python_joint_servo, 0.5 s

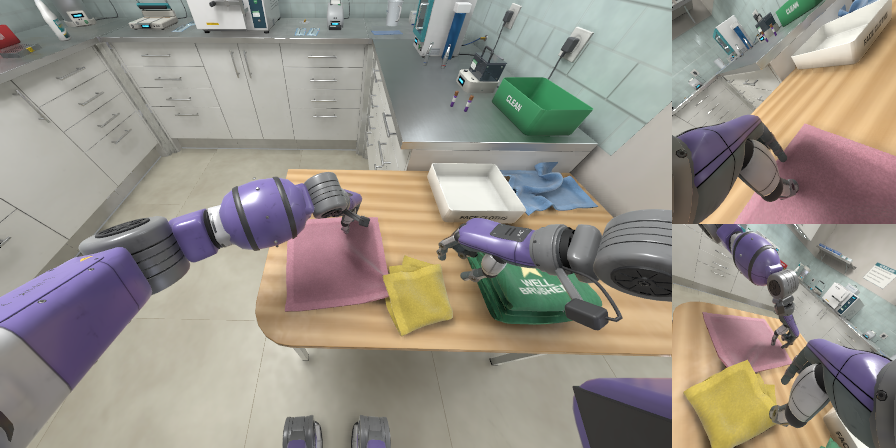R joints -45 85 51 141 64 -36 13, 361 -224 931, 8 6 -99, 76 65 11, 21, tips 15 21 124, 15 72 126, 6 44 74, -10 40 66. L joints 82 20 -78 89 32 -62 48, 550 -39 819, 0 0 -100, -91 42 0, 17, tips 15 -24 125, 15 -69 125, 6 -43 75, -10 -40 67. Torso joints 433. Base. Head 0 52. Camera 161 0 1309, 62 0 -78, 0 -100 0
right.servo_j([-0.792, 1.490, 0.896, 2.454, 1.122, -0.635, 0.226])
right.gripper.move(0.021)
right.move_thumb(0.015, 0.021, 0.124)
right.move_index(0.015, 0.072, 0.126)
right.move_middle(0.006, 0.044, 0.074)
right.move_ring(-0.010, 0.040, 0.066)
left.servo_j([1.438, 0.347, -1.363, 1.550, 0.560, -1.077, 0.841])
left.gripper.move(0.017)
left.move_thumb(0.015, -0.024, 0.125)
left.move_index(0.015, -0.069, 0.125)
left.move_middle(0.006, -0.043, 0.075)
left.move_ring(-0.010, -0.040, 0.067)
torso.move(0.433)
base.move(0.000, 0.000, 0.000)
head.move(-0.002, 0.902)

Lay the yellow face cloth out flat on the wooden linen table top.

right.move_index(0.015, 0.071, 0.126)
left.servo_j([1.459, 0.330, -1.347, 1.435, 0.616, -1.012, 0.759])
left.move_thumb(0.015, -0.024, 0.124)
left.move_middle(0.006, -0.044, 0.074)
